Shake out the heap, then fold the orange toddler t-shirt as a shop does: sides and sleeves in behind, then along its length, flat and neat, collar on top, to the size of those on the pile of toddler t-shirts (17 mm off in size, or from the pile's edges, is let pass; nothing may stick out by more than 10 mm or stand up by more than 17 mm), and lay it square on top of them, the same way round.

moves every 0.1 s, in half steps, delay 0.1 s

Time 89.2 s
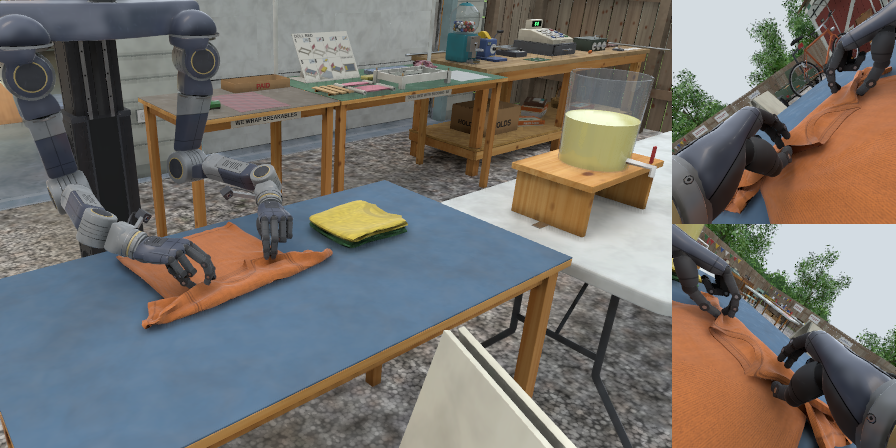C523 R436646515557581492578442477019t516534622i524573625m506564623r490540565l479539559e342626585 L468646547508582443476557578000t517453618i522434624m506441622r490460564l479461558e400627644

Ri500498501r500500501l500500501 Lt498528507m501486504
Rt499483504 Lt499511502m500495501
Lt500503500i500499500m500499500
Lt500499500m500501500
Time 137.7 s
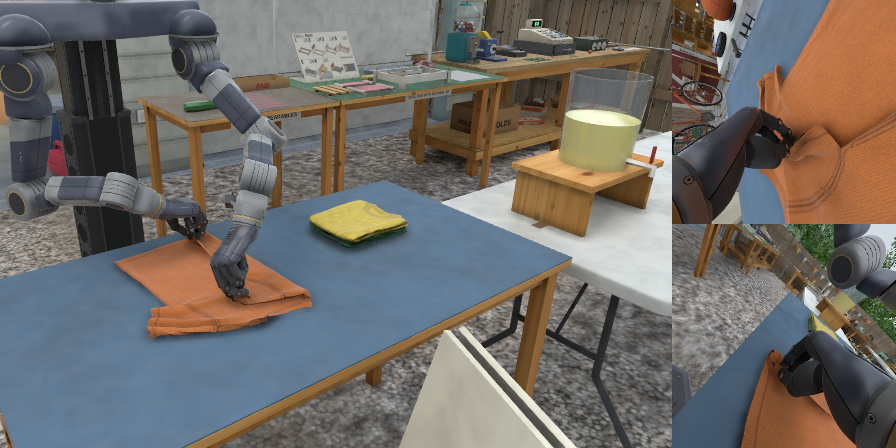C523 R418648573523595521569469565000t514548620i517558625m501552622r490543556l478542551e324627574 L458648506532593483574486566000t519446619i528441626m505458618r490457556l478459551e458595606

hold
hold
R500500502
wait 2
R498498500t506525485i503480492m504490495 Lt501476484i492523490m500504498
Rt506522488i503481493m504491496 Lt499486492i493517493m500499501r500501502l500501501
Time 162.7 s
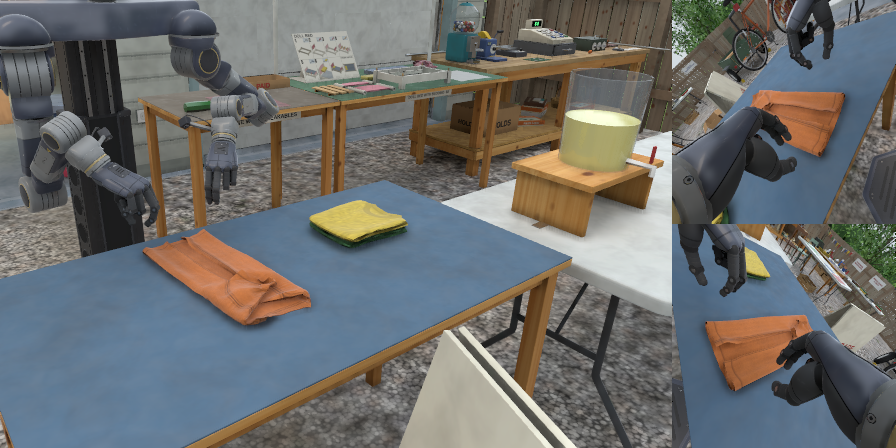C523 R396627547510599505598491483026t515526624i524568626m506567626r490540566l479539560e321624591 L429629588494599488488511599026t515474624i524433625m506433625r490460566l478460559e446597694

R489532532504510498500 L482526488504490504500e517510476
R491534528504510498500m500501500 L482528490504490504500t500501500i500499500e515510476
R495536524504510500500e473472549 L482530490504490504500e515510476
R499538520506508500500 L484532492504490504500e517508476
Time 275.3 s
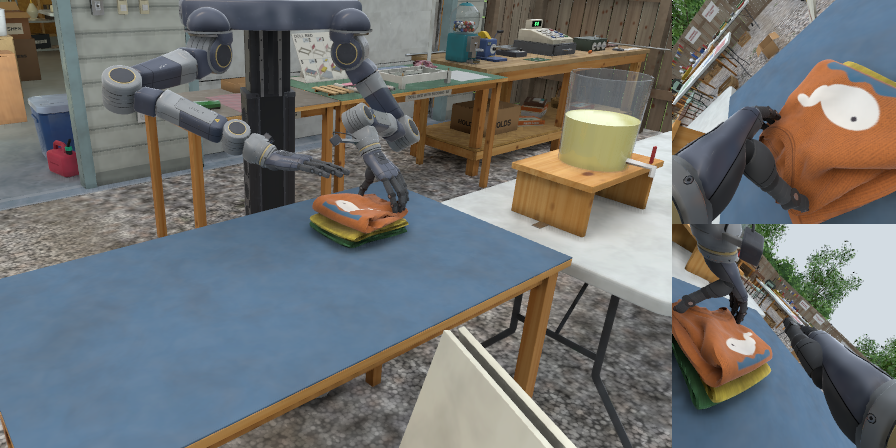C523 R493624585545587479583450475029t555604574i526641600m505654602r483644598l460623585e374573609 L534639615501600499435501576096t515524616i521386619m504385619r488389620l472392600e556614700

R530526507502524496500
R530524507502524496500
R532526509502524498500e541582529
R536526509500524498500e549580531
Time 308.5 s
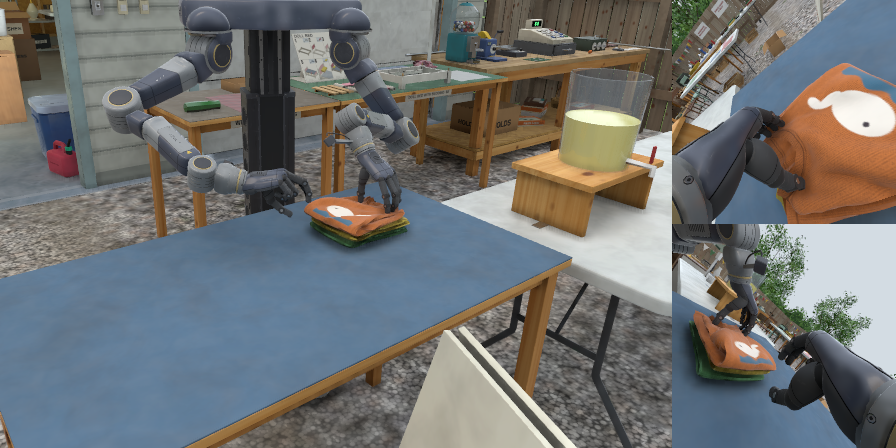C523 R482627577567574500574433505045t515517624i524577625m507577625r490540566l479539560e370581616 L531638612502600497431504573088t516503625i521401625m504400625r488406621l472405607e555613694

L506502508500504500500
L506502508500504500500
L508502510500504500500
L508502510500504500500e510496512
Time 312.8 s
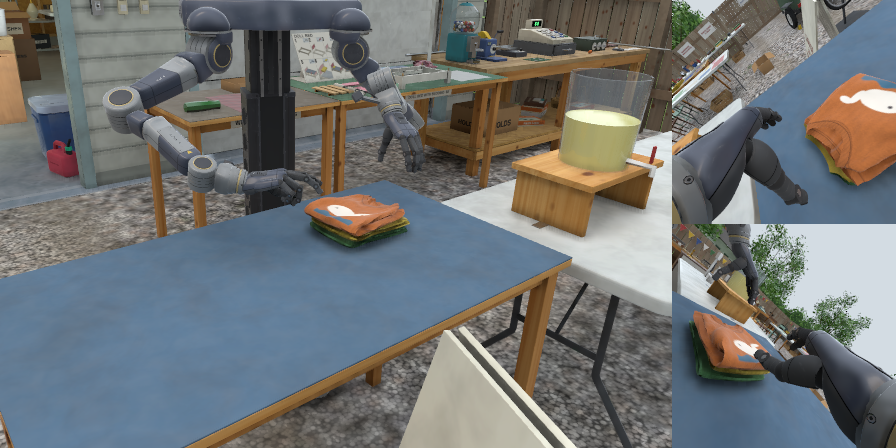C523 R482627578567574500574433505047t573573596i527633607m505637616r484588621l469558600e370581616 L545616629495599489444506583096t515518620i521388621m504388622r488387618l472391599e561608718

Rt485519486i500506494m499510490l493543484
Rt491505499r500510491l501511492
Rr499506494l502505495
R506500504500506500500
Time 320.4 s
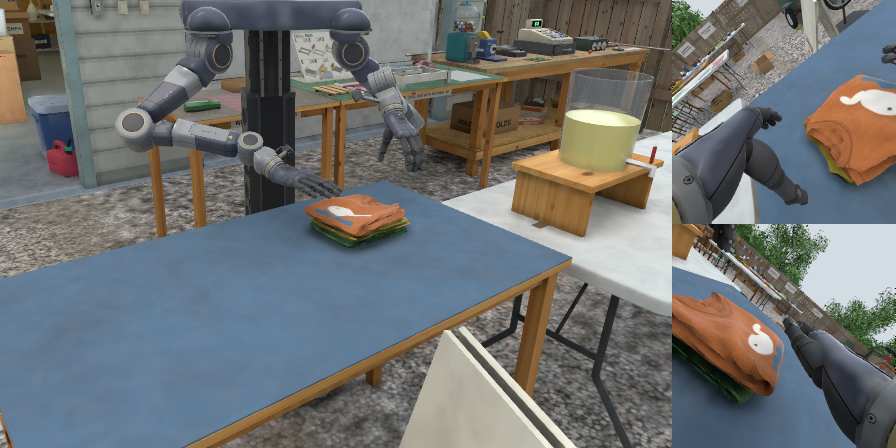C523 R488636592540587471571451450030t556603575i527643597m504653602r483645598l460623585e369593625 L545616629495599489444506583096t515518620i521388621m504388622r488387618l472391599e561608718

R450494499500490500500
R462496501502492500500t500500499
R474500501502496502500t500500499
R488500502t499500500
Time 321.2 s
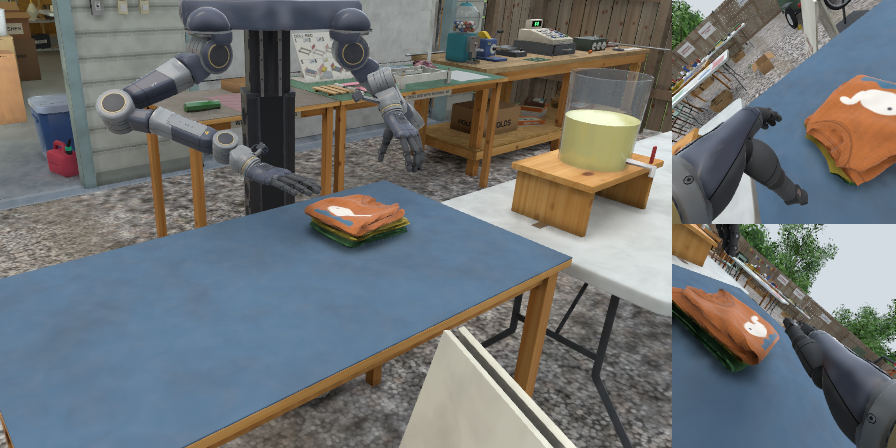C523 R477635592541588475575452455030t556604575i527643597m504653602r483645598l460623585e361586628 L545616629495599489444506583096t515518620i521388621m504388622r488387618l472391599e561608718

R498500504t501500500 L498500500
R492500512500498500500 L494500488502498502500
R485498524500496500500 L491500474504498504500
R479500537500494500500 L485500458506496504500
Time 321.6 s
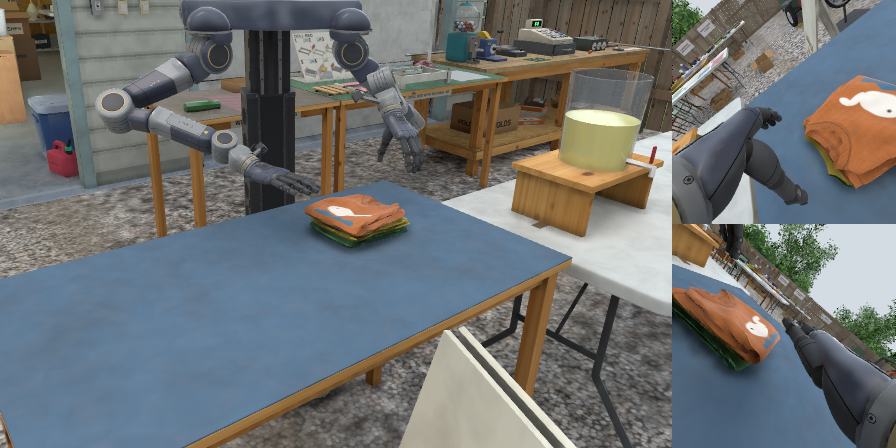C523 R475635596542588476576452456030t557603575i527643597m504653602r483645598l460623585e359585630 L544616625493599491443503582096t515518620i521388621m504388622r488387618l472391599e563608712

R477504549500492500500t498501500 L481500446508494504500
R477506553500492502500 L478502439508494504500
R479508553502492502500 L476504437508494504500
R485508552502490502500t501500500 L474504439508494506500e504476416
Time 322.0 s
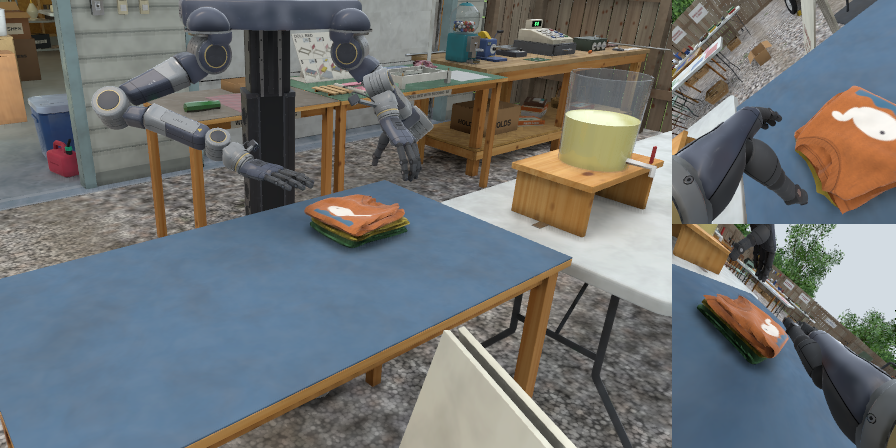C523 R471637606542588478578452460029t556604575i527643597m504653602r483645598l460623585e354585639 L540617613490599497440497580096t515518620i521388621m504388622r488387618l472391599e565605693

R489510548502490502500 L471504441508494506500e500474422
R493512544502492502500 L471506443508494506500e492476428
R499512542502492502500t499500500 L471508445508494506500
R507514540502492504500t498501500 L469512443508494506500
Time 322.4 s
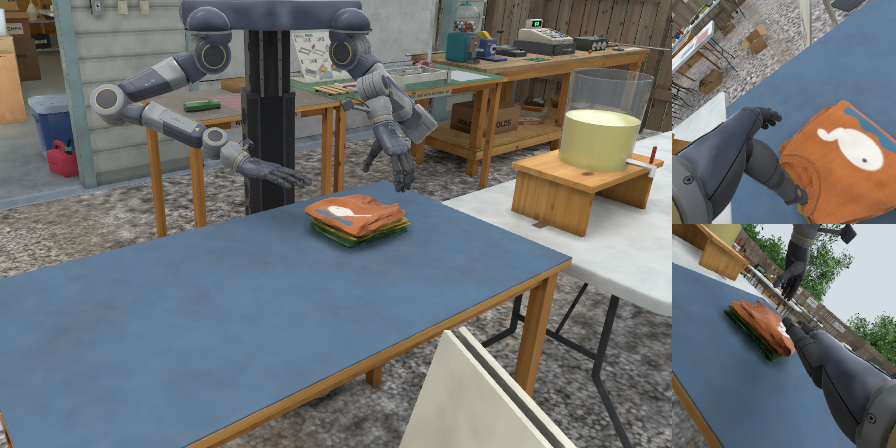C523 R469639616542589482582454465030t558603574i527643597m504653602r483645598l460623585e352585644 L533618600485599503437488576096t515518620i521388621m504388622r488387618l472391599e564600677

R513518540502492504500 L466516439508494506500
R515522540502492504500t500501500 L464520439508494508500
R515526538502492504500t500500499 L463524445508494508500
R517530532502492504500t501500500 L469530455508494508500
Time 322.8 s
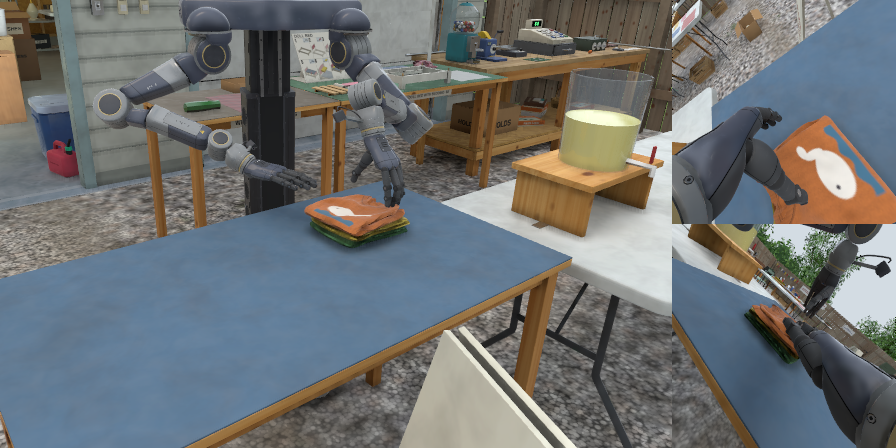C523 R472644624541590486585457469030t557604574i527643597m504653602r483645598l460623585e354589643 L525623587479597510434479572096t515518620i521388621m504388622r488387618l472391599e558596663

R517534526500494504500 L477534467506494506500
R516538516500496502500 L482542484e486504490
R514540506 L488546496
R510534500t498501500 L492540502500500500500
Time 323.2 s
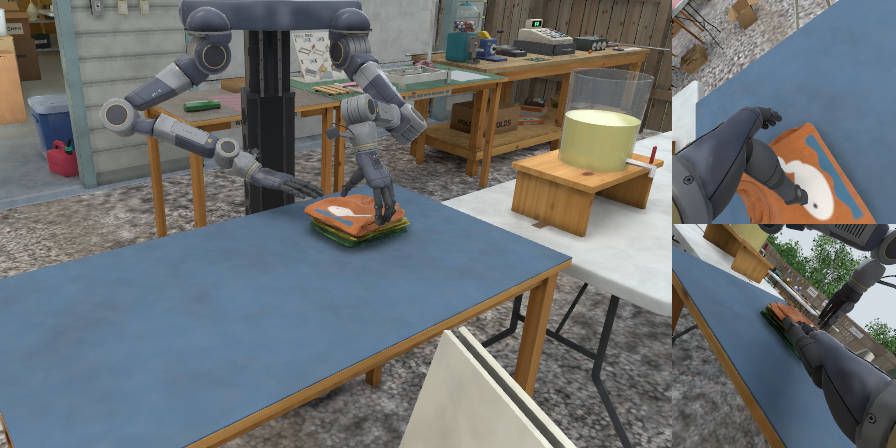C523 R476653628539591487587459472030t557603574i527643597m504653602r483645598l460623585e358595643 L521632582476596512433474570096t515518620i521388621m504388622r488387618l472391599e554597660

R506524498 L496528504
R504512500 L498514504
Rt500499500
Rt501499500
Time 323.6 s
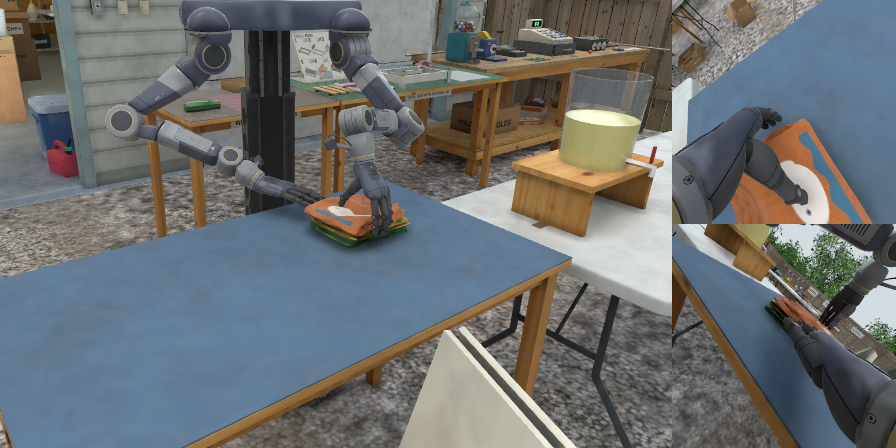C523 R477656627539591487587459472029t555604574i527643597m504653602r483645598l460623585e359598645 L520636582476596512433474570096t515518620i521388621m504388622r488387618l472391599e553599661

Rt501500500
hold
hold
Rt499500500 L500498504
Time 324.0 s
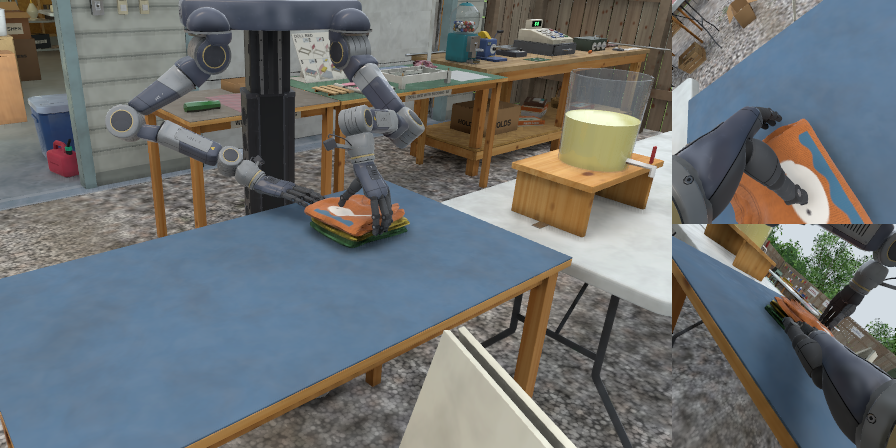C523 R477656627539591487587459472030t556604574i527643597m504653602r483645598l460623585e359598645 L520636582476596512433474570096t515518620i521388621m504388622r488387618l472391599e553599661

R500500500 L498498506
R502500500e504494484 L496500506
R502500500e504496484 L494500508
R502500498e504500492 L494498508
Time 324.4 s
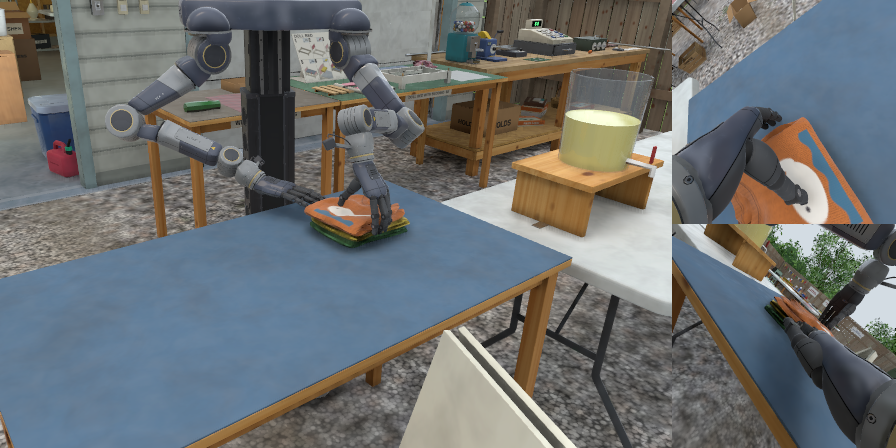C523 R477656627539591487587459472030t555604574i527643597m504653602r483645598l460623585e360597643 L519636583476596512433474570096t515518620i521388621m504388622r488387618l472391599e553599661

R504500498e504502494 L494498508
R504500498e504502494 L494498508
R504500498e504502494 L494498508
Re504500492 L494498508
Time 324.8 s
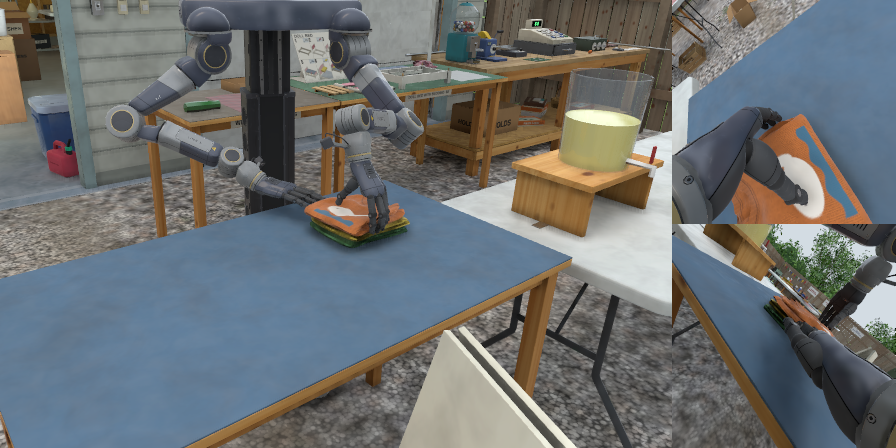C523 R478657626539591487587459472030t555604574i527643597m504653602r483645598l460623585e360597642 L518636584476596512433474570096t515518620i521388621m504388622r488387618l472391599e553600662

R504498498 L494500510
R504500498 L494500510
R502500498 L496498508
R502500500
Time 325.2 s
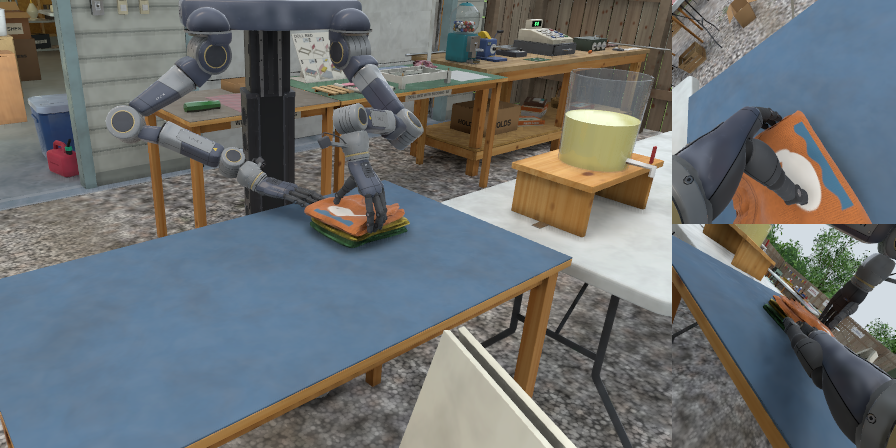C523 R478657625539591487587459472030t555604574i527643597m504653602r483645598l460623585e361597641 L517636586476596512433474570096t515518620i521388621m504388622r488387618l472391599e552600662

R502500500 L498498504
hold
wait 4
R500500504
hold
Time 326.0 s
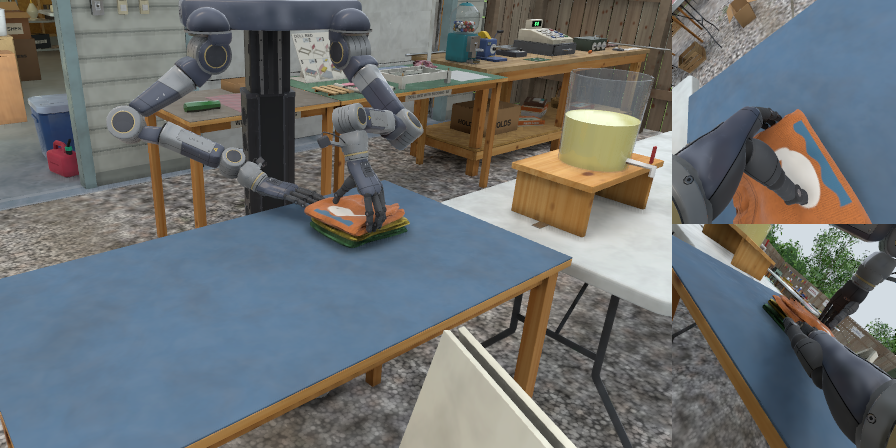C523 R479657625539591487587459472030t555604574i527643597m504653602r483645598l460623585e361598640 L516636586476596512433474570096t515518620i521388621m504388622r488387618l472391599e552600662

hold
hold
R502498500 L498500504
hold
R502500500 L498498506
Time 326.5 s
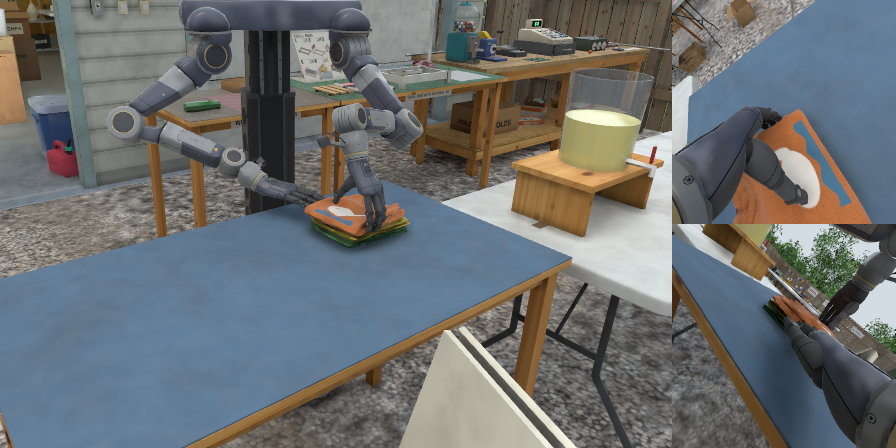C523 R479657625539591487587459472030t555604574i527643597m504653602r483645598l460623585e362598640 L516636586476596512433474570096t515518620i521388621m504388622r488387618l472391599e552601663

R502500500 L496498506
R502498498 L496498506
R504498498 L494500508
R504500498 L496500508
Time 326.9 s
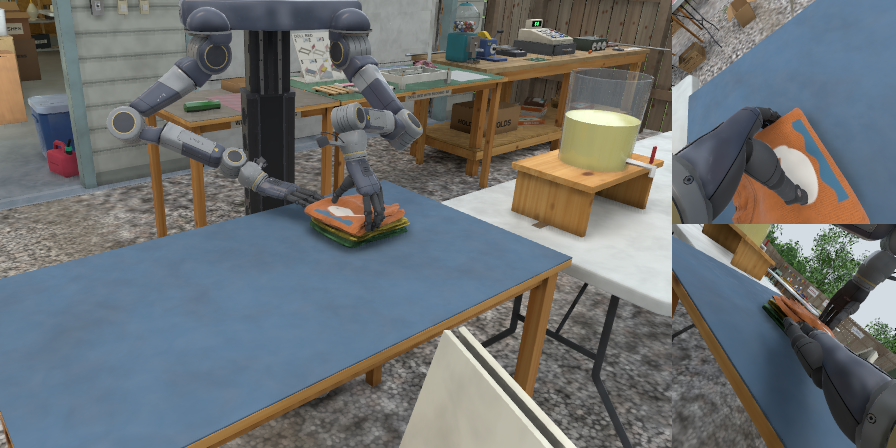C523 R479657625539591487587459472030t555604574i527643597m504653602r483645598l460623585e362598639 L515636587476596512433474570096t515518620i521388621m504388622r488387618l472391599e552601663

L496498506
R502498500 L498498506
hold
R500500500
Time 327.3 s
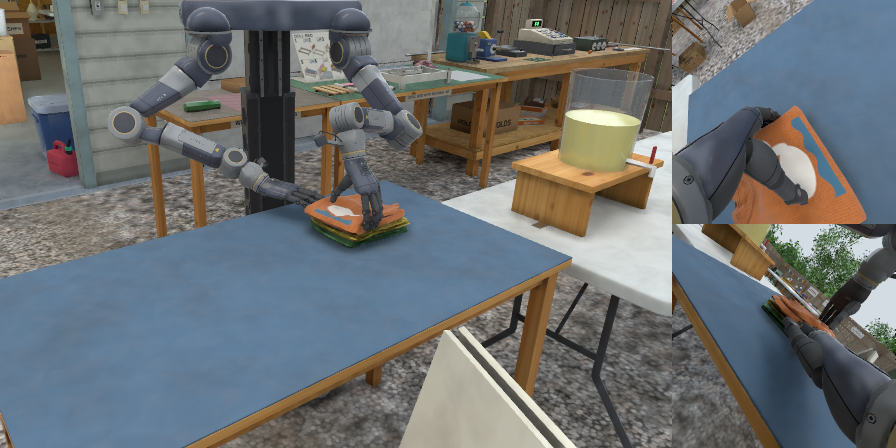C523 R480657624539591487587459472030t555604574i527643597m504653602r483645598l460623585e363598638 L514636588476596512433474570096t515518620i521388621m504388622r488387618l472391599e552601663

hold
hold
hold
R490498506 L510498490
R480498507500498500500 L521496481
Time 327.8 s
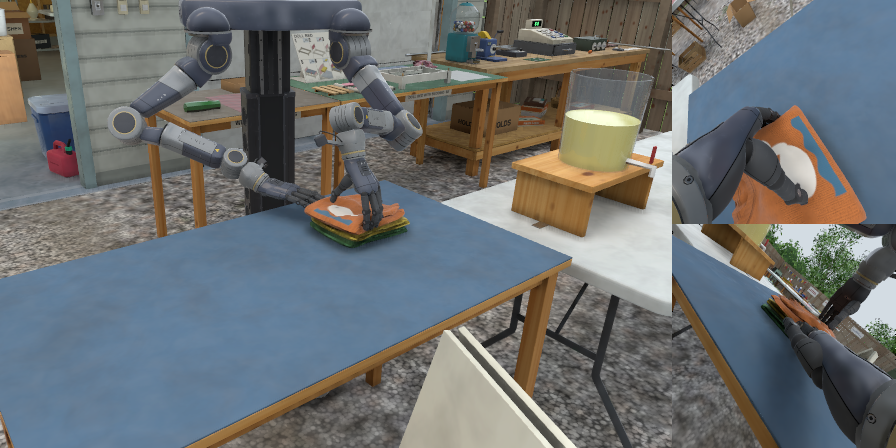C523 R479657624539591487587459472030t555604574i527643597m504653602r483645598l460623585e362597639 L515636587476596512433474570096t515518620i521388621m504388622r488387618l472391599e552601663

R474496505500496500500 L525490479498500500500
R474492505500494500500 L524480485496500498500
R478488501 L528462501496500496500e518482500
R484484496500496500500 L530444517494500496500e526482507
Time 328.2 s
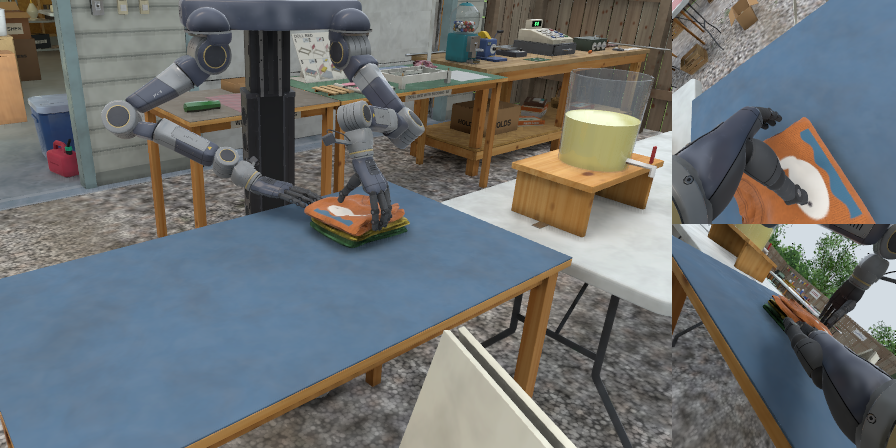C523 R473655625540591489587458475030t555604574i527643597m504653602r483645598l460623585e357593642 L522630584478597510432477570096t515518620i521388621m504388622r488387618l472391599e554598662

R492484496500496500500 L529450527492502494500
R496486498500496502500 L527468531492504494500
R496488500 L527476533494506494500
R496490498500498500500 L527478537494506496500
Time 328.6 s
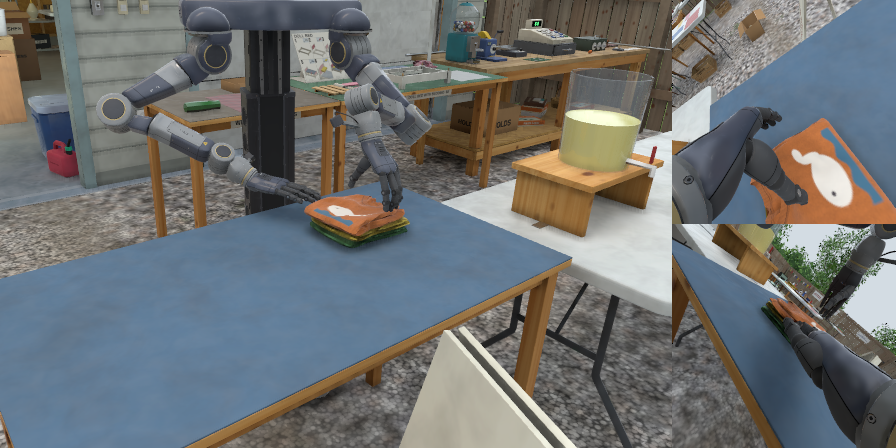C523 R472652624540591490588459477030t555604574i527643597m504653602r483645598l460623585e356588638 L527623590482598506434484573096t515518620i521388621m504388622r488387618l472391599e559598667

R496490498 L527480543492506496500
R498488500 L529482545492506494500
R498488502 L529484549492506494500e523508553
R498490500500498500500 L529486553492506496500
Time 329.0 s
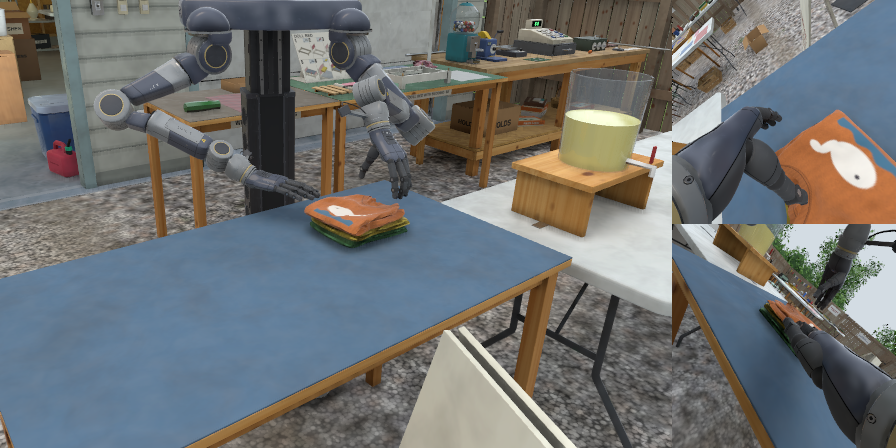C523 R472650623540591490588459478030t555604574i527643597m504653602r483645598l460623585e355586637 L534619599486599500436491577096t515518620i521388621m504388622r488387618l472391599e564601678

R498492500 L531486557492508494500
R498492500 L528488561492508494500
R498492500500498500500 L528490565494506494500
R498494502 L530494569494506496500
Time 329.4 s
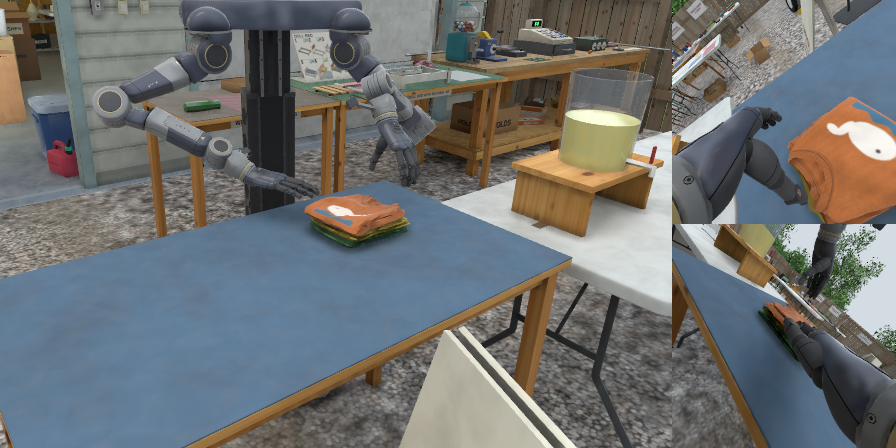C523 R471648623540591491589459479030t555604574i527643597m504653602r483645598l460623585e355584635 L540616612491599495440499580096t515518620i521388621m504388622r488387618l472391599e565605694

R500496502 L528496569494506496500e492518590
R500496502 L524496565494506496500e488514586
L519498552496504496500e484510568
R500498500 L513498536496502498500
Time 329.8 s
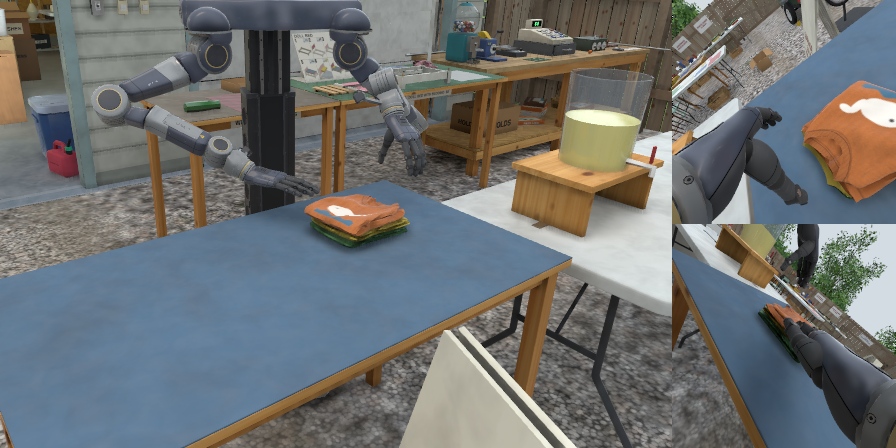C523 R471647623540591491589459479030t555604574i527643597m504653602r483645598l460623585e355583634 L546616625493599490444505583096t515518620i521388621m504388622r488387618l472391599e562609713

R500498500500498500500 L506498518
hold
hold
R510494500498502498500 L504496506
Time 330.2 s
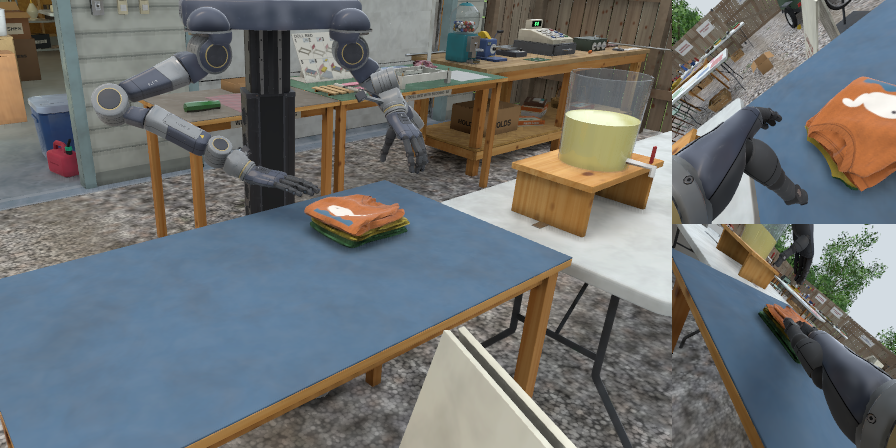C523 R471647623540591491589459480030t555604574i527643597m504653602r483645598l460623585e355583633 L547616627494599489444506583096t515518620i521388621m504388622r488387618l472391599e561609716

R524488499498506498500 L506492514500502498500
R542484495500508498500 L509488520
R554480491500510498500 L511484524498504500500
R560482490498512496500 L511482524498504500500
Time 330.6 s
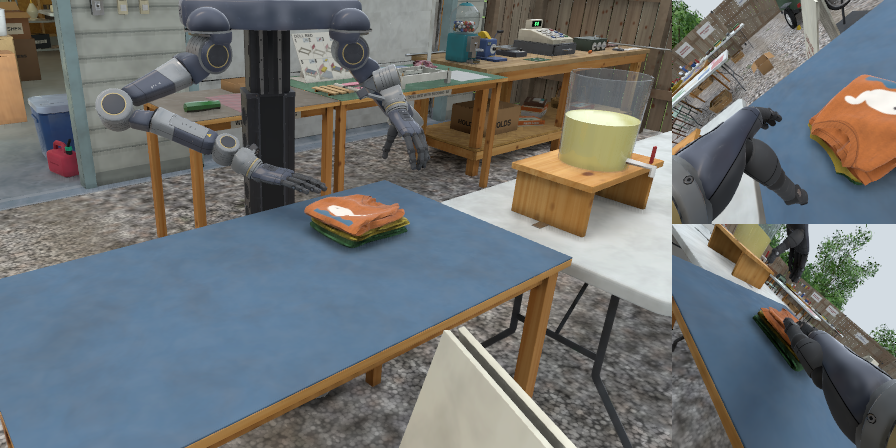C523 R482644621541590488587457474030t555604574i527643597m504653602r483645598l460623585e362586628 L549613632494599488446507584096t515518620i521388621m504388622r488387618l472391599e560609720

R560486490498514496500 L513482524
R562494488498516496500 L511482526498504498500
R566498484498516496500 L509482524
R570500482496516496500 L509482524498502500500
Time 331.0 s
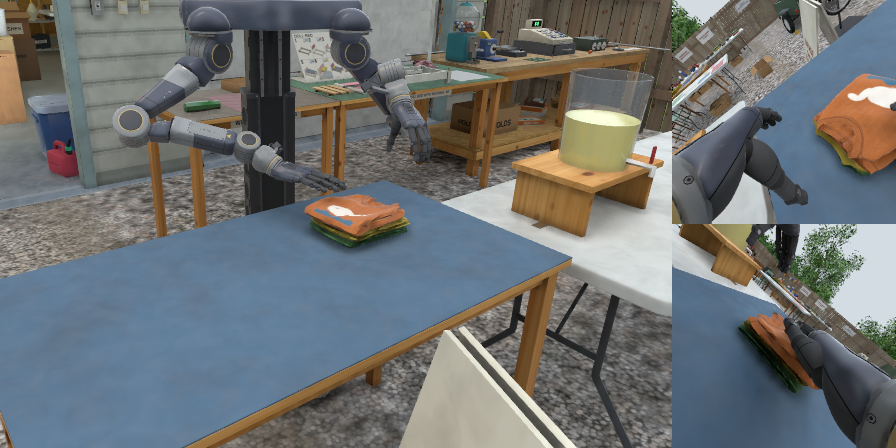C523 R494643618542589483582455465030t555604574i527643597m504653602r483645598l460623585e374598624 L551609636495599488448508585096t515518620i521388621m504388622r488387618l472391599e559608725

R574502482496516498500 L509484524498504500500
R574504482498518498500 L509484524
R573504480498518496500e580552516 L507482522498502500500
R566504482496516496500e575546522 L505484520498504500500
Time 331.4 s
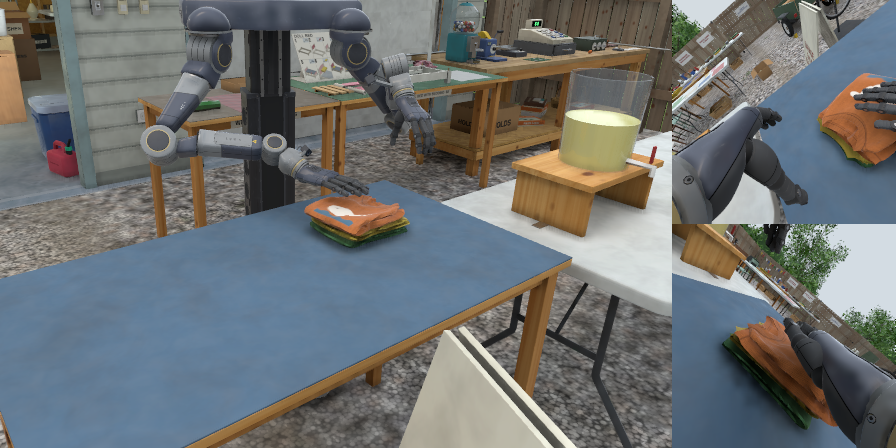C523 R511643613540589477577454456030t555604574i527643597m504653602r483645598l460623585e392610626 L554606641495599486450509586096t515518620i521388621m504388622r488387618l472391599e558607730

R560506484496516496500e569540528 L506486518
R548510485496518496500e559532530 L506488514498502500500
R534514487496516496500 L504490512498502500500
R522526491498510496500 L502494508
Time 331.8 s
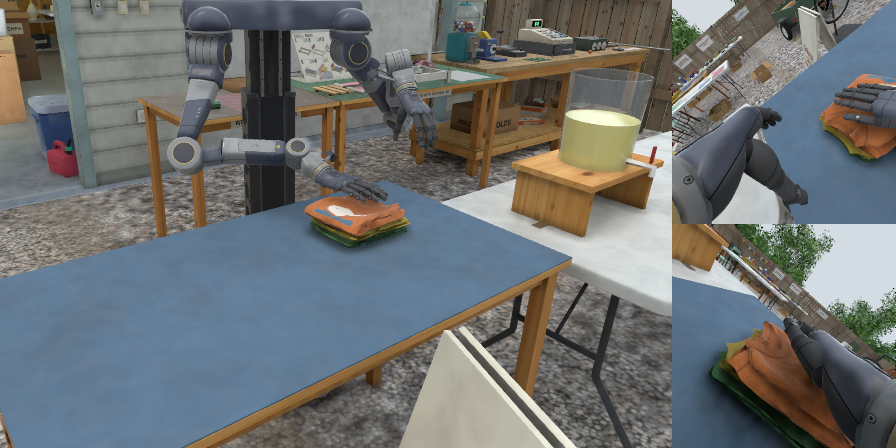C523 R523647610539587470569451447030t555604574i527643597m504653602r483645598l460623585e405617631 L555603644494599485452510587096t515518620i521388621m504388622r488387618l472391599e557606733

R512540494 L502496504
R506540498 L500496502
R502530500 Le506494506
R500516500 L498498502
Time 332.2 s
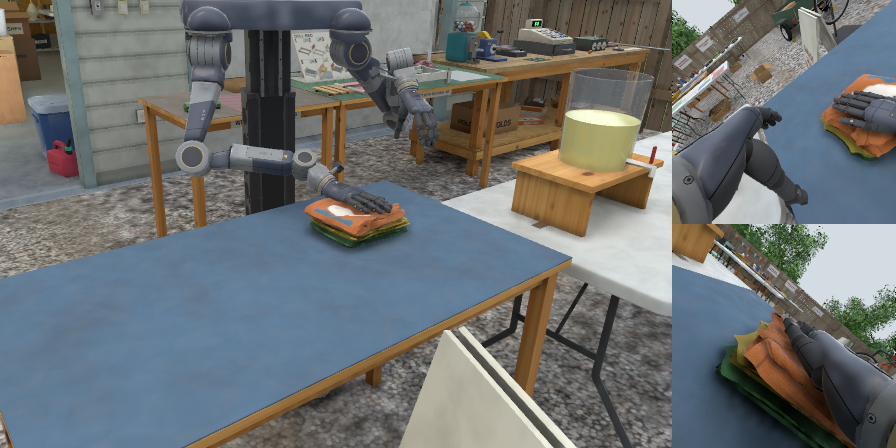C523 R525655609539587470568451446030t555604574i527643597m504653602r483645598l460623585e407619636 L556603644494599485452510587096t515518620i521388621m504388622r488387618l472391599e557606734

hold
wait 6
R498498502
R500498502
R502500504
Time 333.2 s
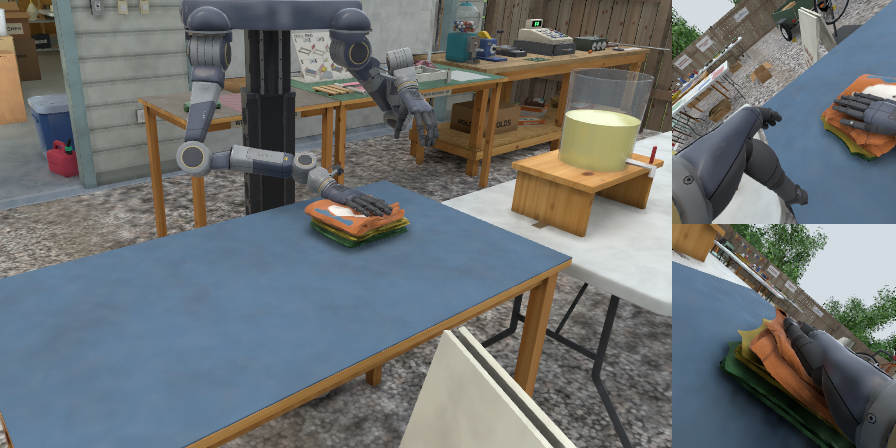C523 R525655609539587470568450446030t555604574i527643597m504653602r483645598l460623585e408619636 L556603645494599485452510587096t515518620i521388621m504388622r488387618l472391599e557605734

R502500504
R504500506500502500500
R504500506
R504500506
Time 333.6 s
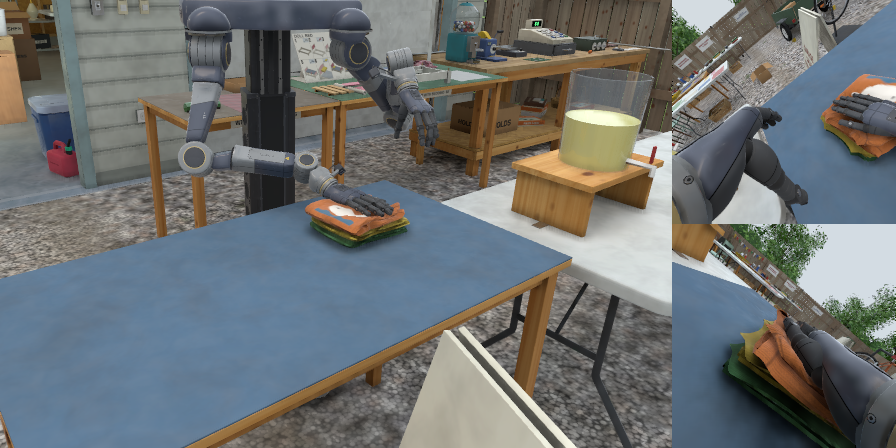C523 R526655610539587469568451446030t555604574i527643597m504653602r482645598l460623585e409620636 L556603644494599485452510587096t515518620i521388621m504388622r488387618l472391599e557605734

R502500504498502500500t499500500
R502500504t498500501
R502500504500502500500t497501501
R502500504t497501500
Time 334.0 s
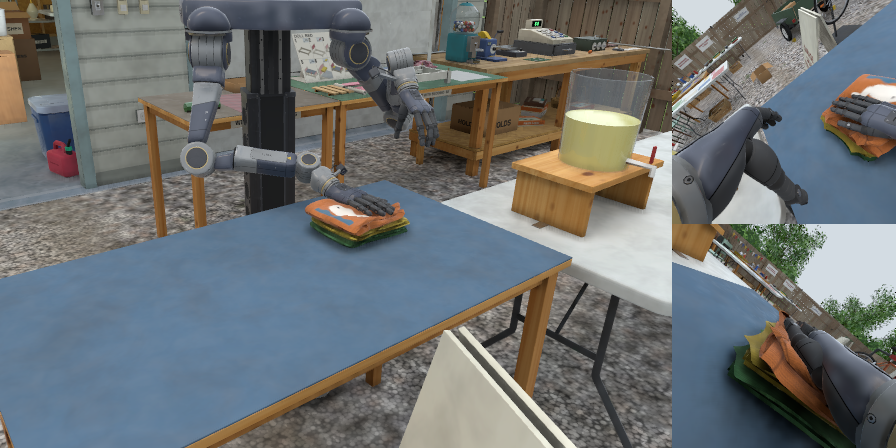C523 R527655610538587468567450445029t554604575i527643597m504653602r482645598l460623585e410620637 L556603645494599485452510587096t515518620i521388621m504388622r488387618l472391599e557605734

Rt497501500
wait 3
R498500502t500500499
R500502502
R500502504
